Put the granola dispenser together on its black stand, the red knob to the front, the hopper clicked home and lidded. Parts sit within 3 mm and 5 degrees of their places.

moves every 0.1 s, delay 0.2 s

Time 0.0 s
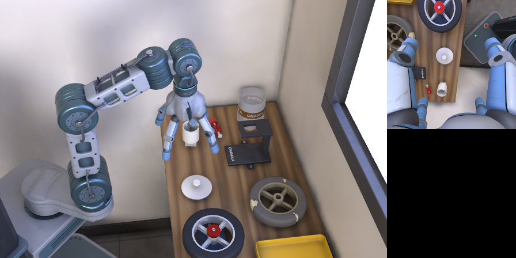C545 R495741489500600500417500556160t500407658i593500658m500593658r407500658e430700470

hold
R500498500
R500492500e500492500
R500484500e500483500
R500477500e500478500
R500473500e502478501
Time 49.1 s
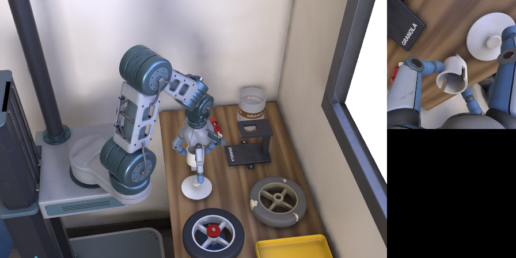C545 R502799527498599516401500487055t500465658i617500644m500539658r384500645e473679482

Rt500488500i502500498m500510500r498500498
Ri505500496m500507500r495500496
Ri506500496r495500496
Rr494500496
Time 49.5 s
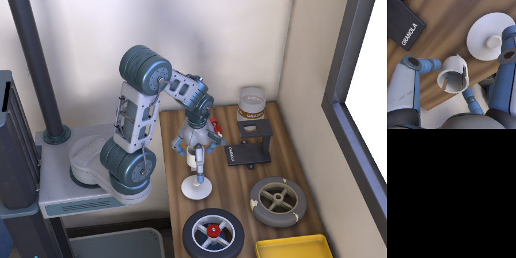C545 R502799527498599516401500487070t500456658i618500643m500546658r383500644e473679482

Ri503500498r497500498
Rr497500498
Ri501500499
hold
hold
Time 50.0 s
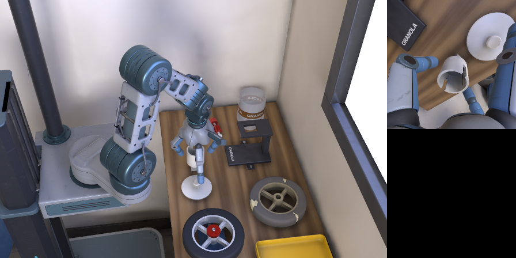C545 R502799527498599516401500487077t500452658i623500639m500548658r376500638e473679482

R500496500
R500491500
hold
R500498500
hold
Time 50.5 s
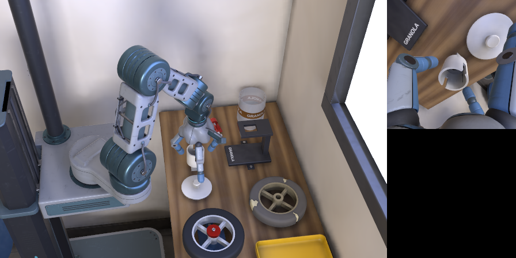C545 R502796527498599516401501487077t500452658i624500639m500548658r376500638e471679481

hold
hold
Rt500494502i496500503m500507502r504500504
Rt500479503i487500510m500521503r514500510
Rt500465501i477500515m500536501r524500516
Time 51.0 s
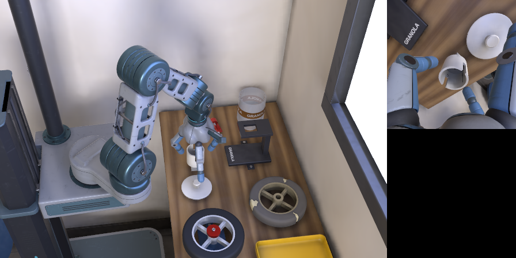C545 R502796527498599516401500487077t500452658i623500639m500548658r376500638e471679480

Rt500465498i475500515m500537498r525500515
Rt500476497m500526497r518500510
Ri490500505m500513497
hold
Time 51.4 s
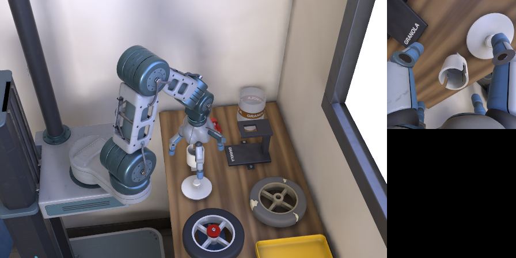C545 R502796527498599516401500487153t500413659i600500655m500585660r400500655e471679480

hold
R500491500500505500500t500506499i493500500m500495499r507500500
R500482500500513500500t500512500i488500500m500488500r513500500
R499480499500525500500t500511500i489500500m500488500
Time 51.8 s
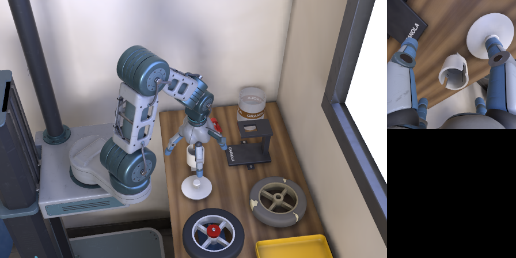C545 R502796527498599516401500488160t500407658i593500658m500593658r406500658e471679480

R498482499500535500500t500511500i489500500m500489500r511500500
R498486499500539500500t500511500i489500500m500489500r511500500
R498490499499538501500t500510500i489500500m500489500r511500500
R500498500492529505500t500510500i489500500m500489500r511500500
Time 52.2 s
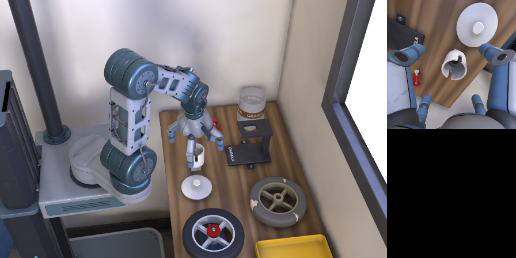C545 R502788526505599515404501528137t500422658i579500658m500578658r421500658e465676475

R501506502487517509500t500510500i489500500m500489500r511500500
R501506503490508507500t500510500i489500500m500489500r511500500
R500502500t500511500i489500500m500489500r511500500
Rt500511500i489500500m500489500r511500500
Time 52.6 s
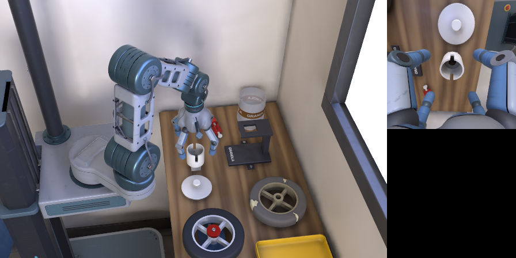C545 R502788526501600501421500561110t500436658i566500658m500565658r435500658e467677479

Rt500511500i489500500m500488500r511500500
Rt500502499i497500499m500497499r503500499
Rt500509498i486500498m500486498r514500498
Rt500504499i495500499m500495499r505500499
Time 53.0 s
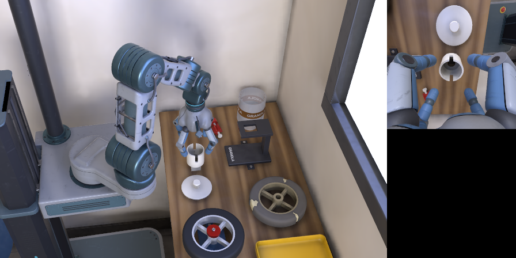C545 R502788526500600500421500562083t500449658i553500658m500552658r447500658e468677481

Rt500512498i484500497m500484497r516500497
R500504500t500499501i501500501m500502501r498500501
R500511500e504505504
R501518500
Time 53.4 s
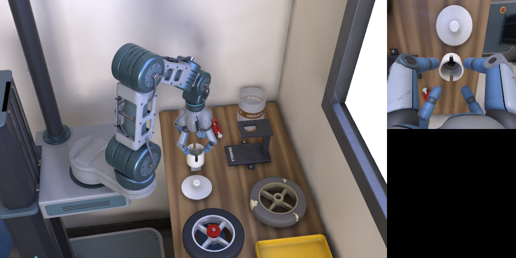C545 R502788526500600500421500562064t500458656i541500656m500541656r459500656e468677481

R501521500
R500521500t500505500i495500500m500495500r505500500
R500518500
R500512500t500505500i495500500m500495500r505500500
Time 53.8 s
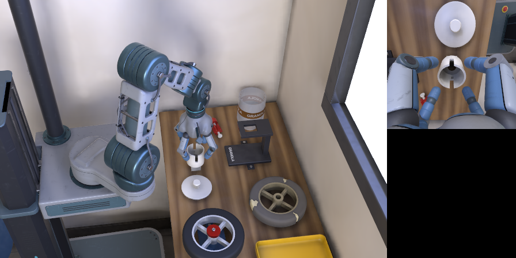C545 R502796526500600500421500561074t500453658i546500658m500546658r453500658e471679485

R500505500t500505500i495500500m500495500r506500500
Rt500505500i495500500m500495500r505500500
Rt500505500i495500500m500495500r505500500
Rt500505500i495500500m500495500r505500500
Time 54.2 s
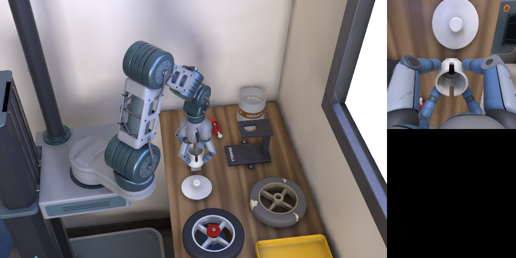C545 R502800526500600500421500561060t500460658i540500658m500540658r460500658e474680488

Rt500501500i499500500m500499500r505500500
Rt500504498i493500498m500494498r506500498
Rt500512495i481500493m500482493r517500493
Rt500519492i471500487m500471487r528500487
Rt500520492i469500486m500469486r530500486
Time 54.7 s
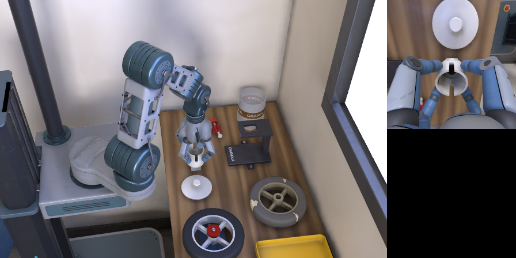C545 R502800526500600500421500561054t500464657i537500658m500537658r464500658e474680488

hold
R501495500
R501487500500501500500
R506477501500507500500
R513468504500515500500
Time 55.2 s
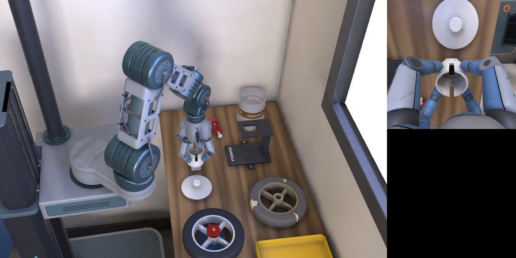C545 R502799526500600500421500561051t500465656i536500657m500535657r465500657e473680488

R521463506500523500500
R527462507500530501500
R531462508500534501500
R533463509500535500500
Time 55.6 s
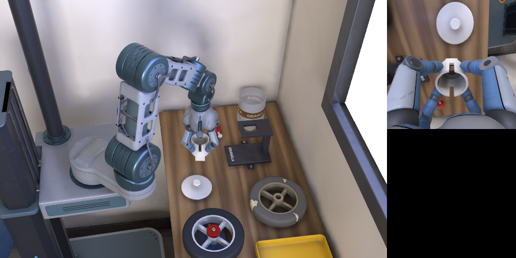C545 R507787527501600500435500576051t500465656i536500657m500535657r465500657e470678483

R533464509500536500500
R533464509500537500500
R536467509500538500500e518504511
R538472510500538500500
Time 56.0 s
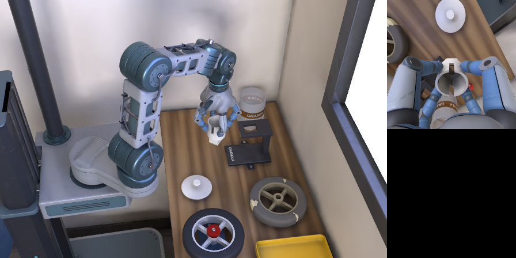C545 R521771531500600500481500598051t500465656i536500657m500535657r465500657e473678484

R539483510500537500500
R540497511500534500500
R533507509500526500500
R520512505500516499500
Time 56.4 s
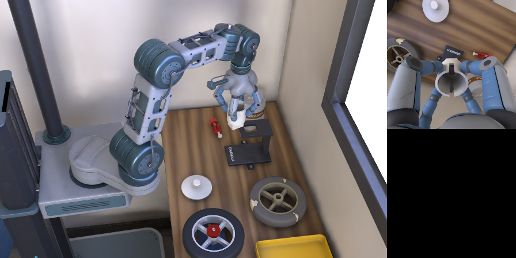C545 R537759535500600500536500593051t500465656i536500657m500535657r465500657e482680490

R509510502500508499500
R503505501
hold
hold
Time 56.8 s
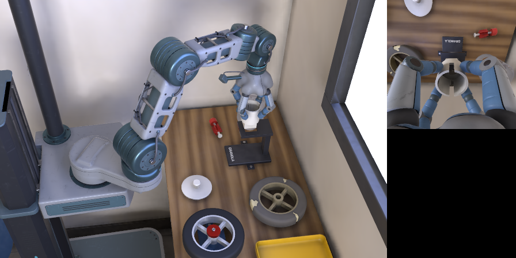C545 R546762538500600500560500580051t500465656i536500657m500535657r465500657e489683496

hold
R500501500
R501503501
R501505502
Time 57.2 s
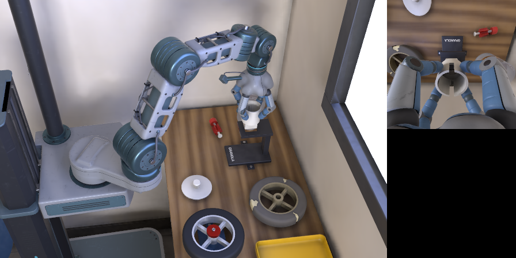C545 R547763538500600500561500580051t500465656i536500657m500535657r465500657e490683496

R501505502
R501505502
R501505501
R501505500
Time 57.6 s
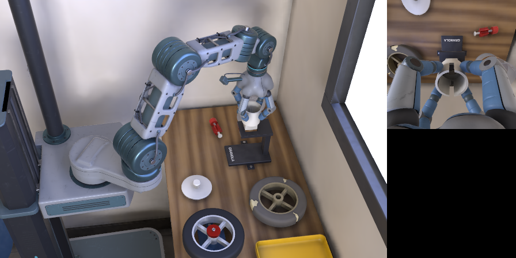C545 R547765538500600500561500580051t500465656i536500657m500535657r465500657e490684497

R500505500
R500506500
R500506500
R500506500
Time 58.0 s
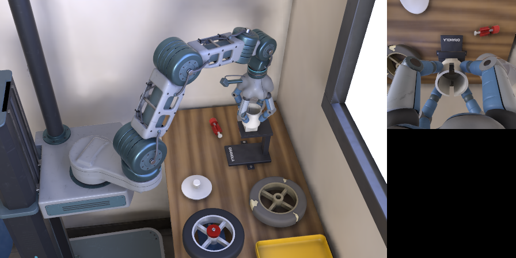C545 R547767539500600500561500580051t500465656i536500657m500535657r465500657e491684497

R500505500
R500505500
R500505500
R500506500
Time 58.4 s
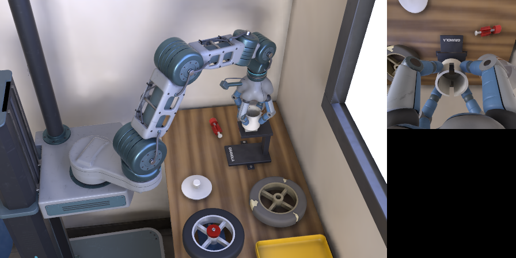C545 R547769539500600500561500580051t500465656i536500657m500535657r465500657e491685497

R500506500t500519493i469501486m501469486
R500505500m501469486
R500504500m501469486
R500503500i469501486m501469486
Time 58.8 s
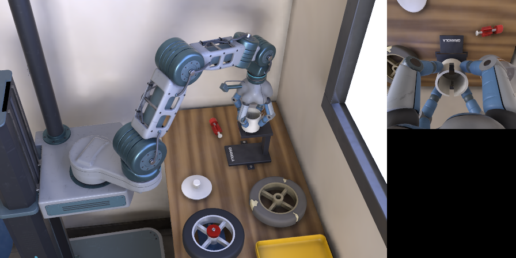C545 R547772539500600500561500580051t500465656i536500657m500535657r465500657e492685498

Rm501469486
Rm501469486
Rm501469486
Rt500513495i478500491m501478491r521500491
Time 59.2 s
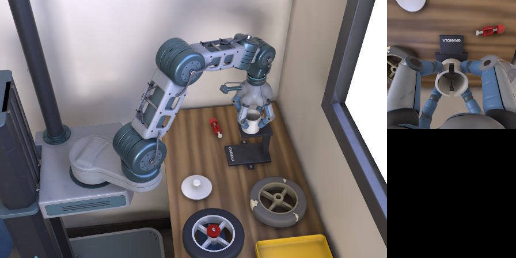C545 R547773539500600500561500580051t500465657i536500657m500535657r465500657e492686498

Rt500504499i493500498m500493498r506500498
R500501500t500499500i501500500m500501500r499500500
Rt500497500i503500500m500503500r497500500
Rt500495500i506500500m500505500r494500500
Rt500491500i509500500m500509500r490500500
Ri507500500r492500500
Rm500504500r496500500
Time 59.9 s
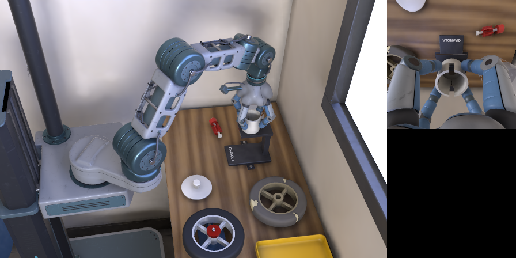C545 R547774539500600500561500580059t500461657i539500657m500539657r461500657e492686498

Rt500499501i501500500
R500497500t500495501i505500500m500505500r495500500
R499489500
R499479500t500505500i495500500m500495500r505500500
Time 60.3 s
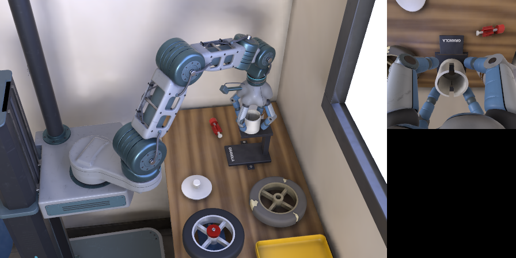C545 R547774539500600500561500580073t500454657i546500657m500546657r454500657e492686498

R498467502500499500500t500511500i491500500m500491500r511500500
R494460507t500503499i495500499m500495499r505500499
R484463519500497500500t500510497i484500496m500484496r515500496
R474475529500495500500t500504499i496500499m500496499r504500499
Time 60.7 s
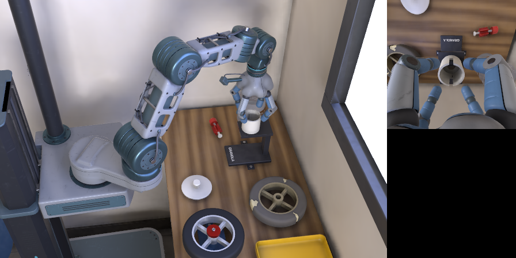C545 R547763539500600500560500580065t500458658i543500657m500543657r458500657e490684497

R468491535500494500500t500511498i487500497m500487497r513500497
R468507535500495500500t500497501i503500502m500503502r496500502
R473525530500496500500t500504500i492500499m500492499r508500499
R478538525500496501500t500496501i506500502m500506502r494500502e502507513
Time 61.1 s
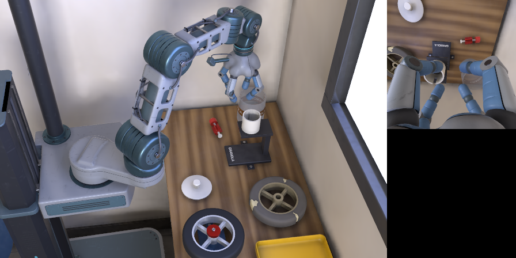C545 R535755552501600500554499584047t500466656i532500655m500532655r468500655e485681500

R483545519500497501500t500497502r495500502
R486548515500497500500t500496501m500507502
R488549514
R489549513501498500500
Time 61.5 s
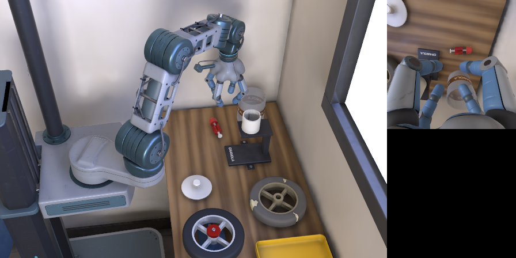C545 R527771562500600499550500586055t500462658i536500657m500536657r464500657e485683506

R491548509501498500500
R494543506
R497533503
R499522501
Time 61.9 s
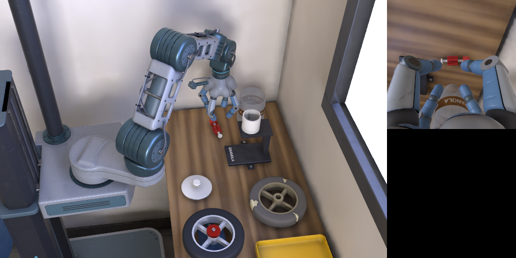C545 R522792566500600500548500588058t500461657i538500657m500538658r462500658e488688514

R500510500
hold
hold
R500501499
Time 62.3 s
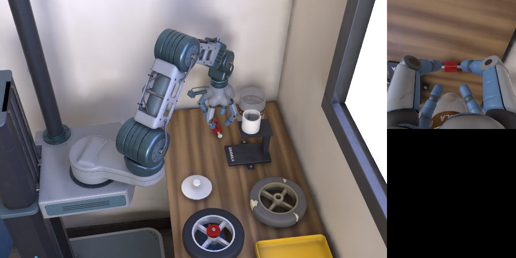C545 R522800567500600500548500588058t500461657i538500657m500538658r462500658e490692519

R500508499
R500515499500499500500
R501521499
R501523499t500505500i496500500m500495500r505500500
R500521499e505512506
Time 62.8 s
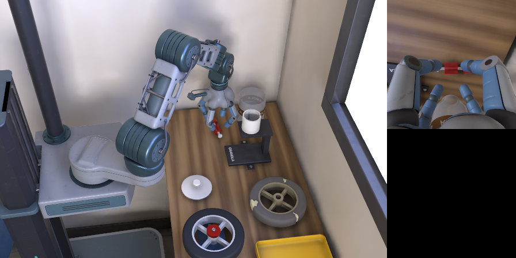C545 R522803567500600500547500588058t500461657i538500657m500538658r462500658e491693520

R500517499500499500500t500505500i496500500m500495500r506500500e503512502
R500509499t500505500i496500500m500495500r505500500e502506502
R500503500t500505500i496500500m500495500r505500500
Rt500505500i496500500m500495500r505500500
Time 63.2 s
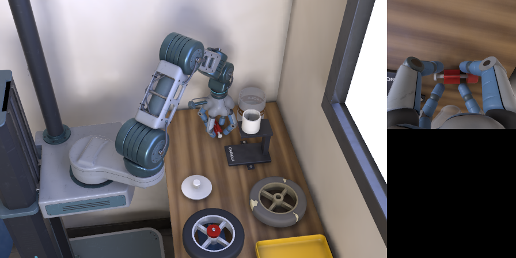C545 R522812567500600500546500589048t500466657i534500657m500534658r467500658e493698522

Rt500501500i501500500m500499500r501500500
Rt500504498i493500498m500492497r508500497
Rt500509496i486500494m500485493r514500493
Rt500512495i481500492m500480491r519500491
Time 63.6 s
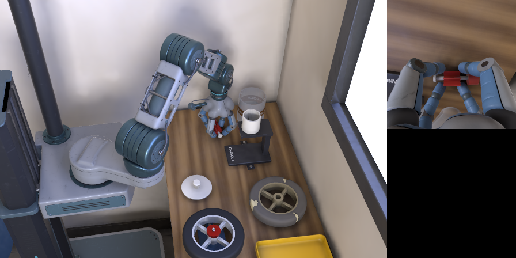C545 R522813567500600500546500589042t500470658i532500658m500531658r470500658e493698523

Rr517500492
Rt500508497m500483493r512500495
hold
R500499500i484500494
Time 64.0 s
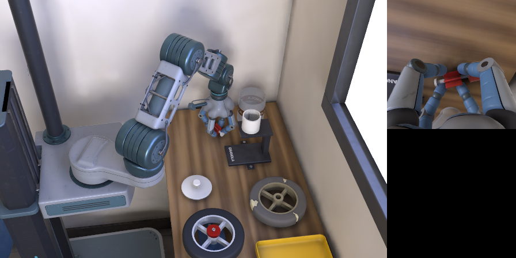C545 R522813567500600500546500589034t500474656i529500656m500527656r476500655e493698523

R499491500500499500500m501483493
R498483500500495500500m501483493
R494483499500485500500
R490489499500476500500
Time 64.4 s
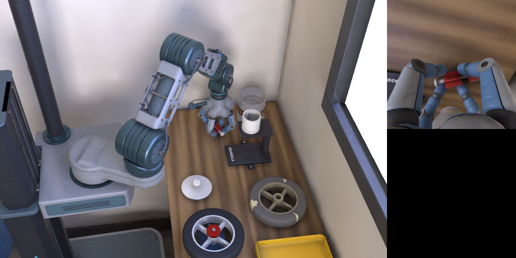C545 R522811567500600500546500589034t500474656i529500656m500528656r476500655e493697522

R491498499500478500500m501483492
R494505500500486500500m501483492
R497505500500493500500i484501493m502483492
R499502500i484501493m502483492
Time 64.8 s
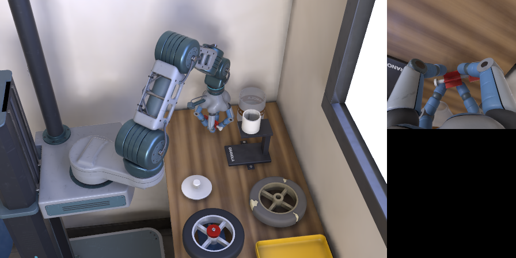C545 R519807566500600500520500598034t500474656i529500656m500528657r476500655e490694520

Ri484501493m502483492
Ri484501493m502483492
R500501500i484501493m502483493r511501496
R499505500499503500500i484501493m502483493r511501496
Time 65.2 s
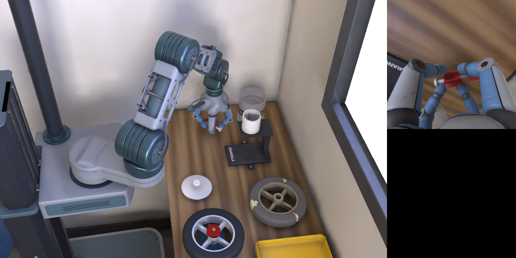C545 R518808566500600500514500599034t500474656i529500656m500528656r476500655e490694520

R499509500499505500500i484501493m502483492r511501495
R500511500500504500500i484501493m503483492r511501495
R500509500i484501493m503483492r511501495
R499506499i484501493m503483492r511501495
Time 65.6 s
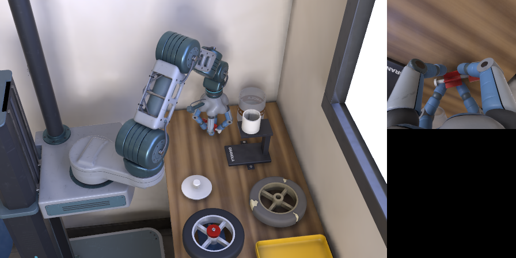C545 R518811566500600499518500598034t500474656i529500656m500528657r475500656e490695522

Ri484501493m503483492r511501495
R500500500i484501493m503483492r511501496
Ri484501493m503483492r511501495
Rt500505498i488501495m502487495r508501497
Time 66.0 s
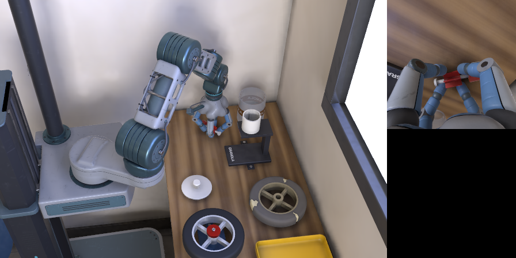C545 R517813566500600500519500598034t500474656i529500656m500528656r475500656e491697523

Rt500502500i496500499m501496499r503500499
R500501500t500499500i501500500m500501500r499500500
Rt500497500i503500500m500503500r497500500
Rt500495500i505500500m500504500r495500500
Rt500488501i512500501m500511500r485500501
